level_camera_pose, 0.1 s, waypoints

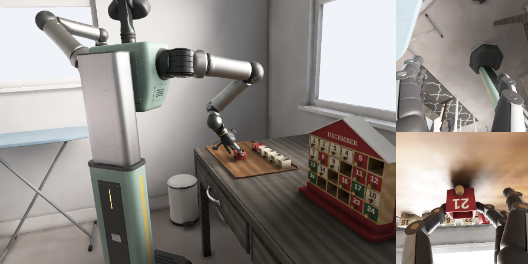R 196 480 1413, 55 81 20, -34 0 94, 41, tips 0 -30 145, 23 78 145, 0 28 146, -23 78 145. L -558 106 1669, 0 100 0, 91 0 -41, 126, tips 0 76 145, 23 -74 147, 0 -74 147, -23 -74 147. Base. Camera 1303, -1 24 97, 100 5 0
R549620603555581520466500594041t500500500i500500500m500500500r500500500 L360527667500600500591500459126t500500500i500500500m500500500r500500500 B500500500

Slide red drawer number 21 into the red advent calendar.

R549621603555581520466499594026t500512497m500484495
